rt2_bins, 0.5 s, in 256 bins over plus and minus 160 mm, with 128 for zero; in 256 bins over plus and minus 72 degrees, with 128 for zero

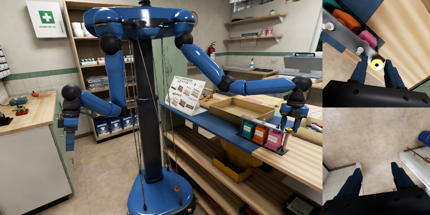R 326 -471 181, 22 -23 -95, 96 20 18, 69. L 583 525 141, 0 0 -100, 74 67 0, 40. Base. Camera 1008 -288 555, -88 31 -36, 36 93 -5

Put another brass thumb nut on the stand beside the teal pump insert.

0 128 128 128 128 128 128 69 117 135 184 138 116 125 139 128 128 128
